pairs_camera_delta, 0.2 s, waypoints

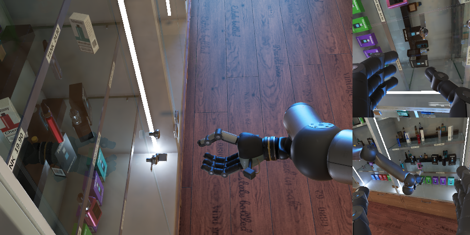R 549 -266 959, -91 42 -3, -31 -60 74, 126, tips 0 -75 145, 23 74 147, 0 74 147, -23 74 147. L 78 90 1149, -95 8 31, -24 -83 -51, 43, tips 0 30 145, 23 -28 146, 0 -30 146, -23 -28 147. Camera 1820, -11 -64 -76

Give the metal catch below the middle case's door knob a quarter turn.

R: position x=-1 y=+0 z=+0 rotation rx=+0.1 ry=+0.0 rz=+0.0 | L: position x=+2 y=+1 z=+2 rotation rx=-0.1 ry=+0.1 rz=+0.1 thumb thumb_x=+0 thumb_y=+0 thumb_z=+0 index index_x=+0 index_y=-1 index_z=+0 middle middle_x=+0 middle_y=+1 middle_z=+0 ring ring_x=+0 ring_y=-1 ring_z=+0
